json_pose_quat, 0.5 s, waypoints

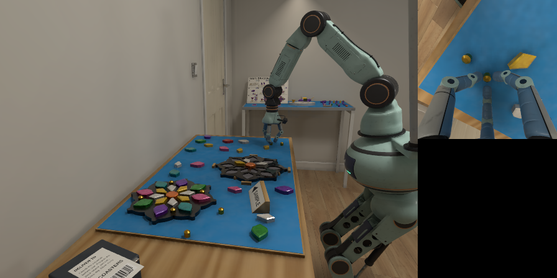R 383 -191 37, 0 0 -100, 97 26 0, 23, tips 0 -19 146, 17 10 146, -18 10 146. Base. Camera 359 1228 433, 24 -94 -26, -97 -24 -3
{"arm": {"position": [0.383, -0.191, 0.037], "rotation": [0.001, -0.608, -0.794, 0.001], "gripper": 0.023, "thumb": [0.000, -0.019, 0.146], "index": [0.017, 0.010, 0.146], "middle": [-0.018, 0.010, 0.146]}, "base": [0.000, 0.000, 0.000]}

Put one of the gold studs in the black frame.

{"arm": {"position": [0.383, -0.191, 0.029], "gripper": 0.021, "thumb": [0.000, -0.019, 0.147], "index": [0.016, 0.009, 0.147], "middle": [-0.016, 0.009, 0.146]}}
